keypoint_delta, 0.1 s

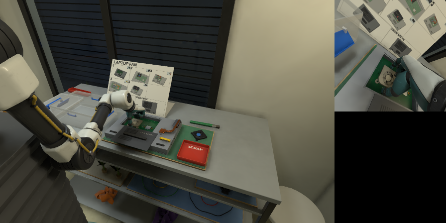R -169 567 778, 0 100 0, 35 0 94, 44, tips 15 6 125, 15 87 125, 6 43 74, -10 40 66, -21 39 59. Base. Camera 1406, 1 54 84, 100 -1 0

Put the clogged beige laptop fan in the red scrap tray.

R500500500503500506498500493t500504500i500495500m500500500r500500500l500500500 B500500500
